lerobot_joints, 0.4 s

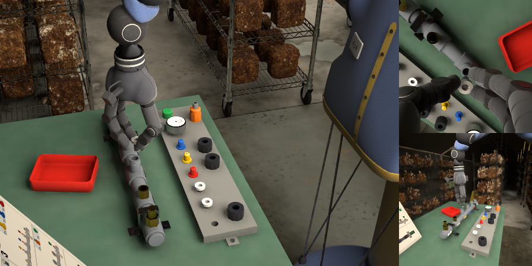R joints 131 10 -124 105 -56 32 -131, 706 50 123, 1 -1 -100, 68 -73 1, 12, tips 0 -19 175, 15 13 176, -15 18 178. Torso joints 570. Camera 832 1074 862, -21 -79 -58, -97 25 1
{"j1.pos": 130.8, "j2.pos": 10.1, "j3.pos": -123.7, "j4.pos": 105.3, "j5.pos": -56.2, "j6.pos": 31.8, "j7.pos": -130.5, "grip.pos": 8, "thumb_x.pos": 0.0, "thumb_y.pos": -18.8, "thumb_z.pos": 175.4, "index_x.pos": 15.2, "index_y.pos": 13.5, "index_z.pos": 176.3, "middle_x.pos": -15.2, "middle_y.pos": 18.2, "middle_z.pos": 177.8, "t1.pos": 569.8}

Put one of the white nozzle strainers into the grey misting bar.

{"j1.pos": 130.6, "j2.pos": 10.2, "j3.pos": -124.2, "j4.pos": 105.3, "j5.pos": -56.2, "j6.pos": 31.2, "j7.pos": -130.9, "grip.pos": 0, "thumb_x.pos": 0.0, "thumb_y.pos": -15.1, "thumb_z.pos": 174.4, "index_x.pos": 15.2, "index_y.pos": 14.2, "index_z.pos": 176.2, "middle_x.pos": -15.2, "middle_y.pos": 13.0, "middle_z.pos": 176.0, "t1.pos": 570.4}
